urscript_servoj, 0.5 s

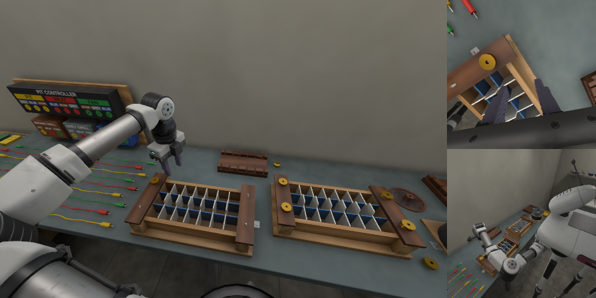R joints -89 103 80 106 75 96 89, 629 265 994, 0 0 -100, 95 -31 0, 44. Torso joints 606. Base. Camera 254 16 1410, 77 15 -63, 19 -98 0
servoj([-1.5518, 1.7961, 1.3986, 1.8529, 1.3086, 1.6739, 1.5551])
rq_move(153)
set_torso([0.606])
set_base([0.000, 0.000, 0.0000])

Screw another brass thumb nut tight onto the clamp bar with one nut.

servoj([-1.2795, 1.8449, 1.4486, 1.8344, 1.2718, 1.6197, 1.0492])
